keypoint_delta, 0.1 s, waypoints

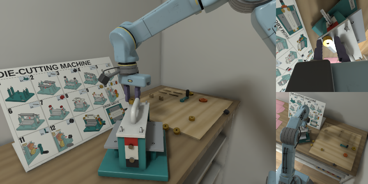R -36 191 506, 0 100 0, 83 0 -56, 30. Base. Camera 336, -1 32 95, 100 3 0

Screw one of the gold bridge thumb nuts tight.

R498500493491501479508501523 B500500501
